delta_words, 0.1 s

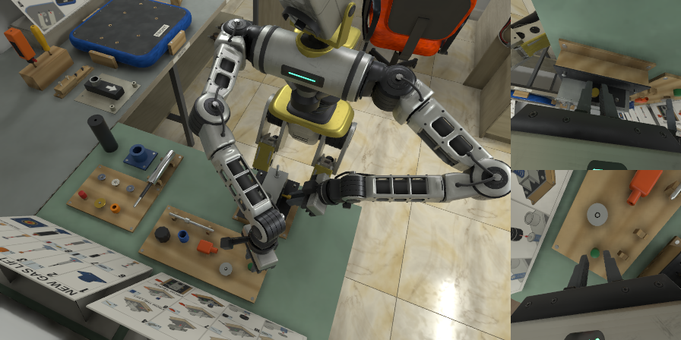R 1 855 282, -16 98 -6, -39 0 92, 28. L 119 836 465, -63 73 26, -38 1 -93, 14. Base. Camera 1665, 1 83 56, 100 -1 0

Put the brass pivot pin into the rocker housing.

R right 0 tipaway 0 L left 10 up 1 away 4 tipaway 0 close 14 B500500500
